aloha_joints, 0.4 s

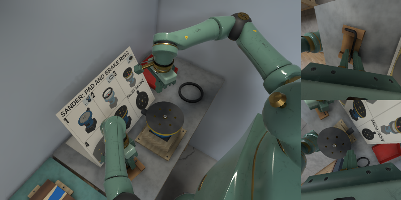R joints 96 45 -89 109 -124 112 143, 436 -194 1135, 0 0 -100, 90 -43 0, 0. L joints 56 0 -68 55 111 -132 -5, 410 33 901, -42 9 -90, 88 -23 -43, 14. Torso joints 437. Base. Camera 209 309 1810, 27 -53 -81, -85 -52 6
[0.976, 0.007, -1.183, 0.967, 1.945, -2.297, -0.096, 0.13, 1.679, 0.778, -1.556, 1.896, -2.163, 1.960, 2.494, 0.00, 0.437, 0.000, 0.000, 0.000]

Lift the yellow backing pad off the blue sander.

[1.004, 0.048, -1.170, 1.046, 2.001, -2.299, -0.012, 0.13, 1.679, 0.777, -1.556, 1.896, -2.164, 1.960, 2.495, 0.01, 0.437, 0.000, 0.000, 0.000]
